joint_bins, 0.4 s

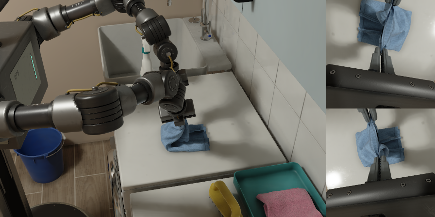R joints 105 15 -112 81 -43 20 -111, 627 -15 127, 12 49 -87, 98 9 18, 3. L joints 109 14 -112 86 -62 12 78, 616 90 125, 18 -16 -97, -98 -8 -17, 5. Torso joints 699. Base. Camera 613 -1078 995, -3 80 -61, 100 2 -3

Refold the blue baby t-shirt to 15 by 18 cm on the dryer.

118 118 121 99 135 135 113 0 117 121 121 100 136 128 110 16 128 128 128 128
